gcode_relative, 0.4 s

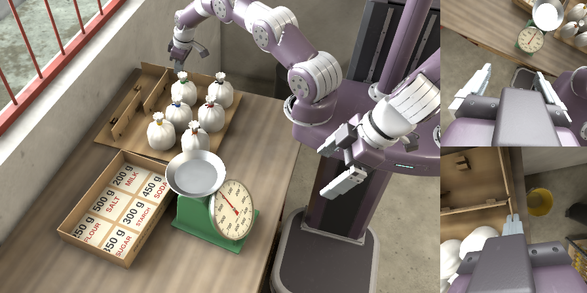R -219 -691 867, 0 -21 -98, -100 0 0, 2. L 361 -116 1198, 10 -46 -88, -98 -22 0, 94. Base. Camera 921 -148 1862, -63 -21 -75, -31 95 -1

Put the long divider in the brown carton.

T1 G91 G1 X4.0 Y3.0 Z60.1 A-0.1 B0.0 C0.5 S0.0
T2 G91 G1 X-0.1 Y0.0 Z0.0
